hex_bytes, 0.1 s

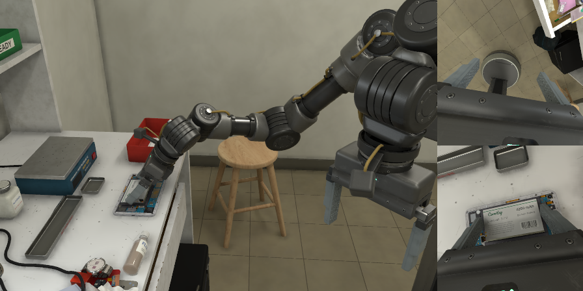R -228 632 913, -63 78 3, 7 2 100, 107. L 201 382 430, 0 100 0, -65 0 76, 110. Camera 656, 0 49 87, 100 1 0

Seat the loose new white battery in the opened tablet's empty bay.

8057FD8077F381C7F60EE800800800800800800000
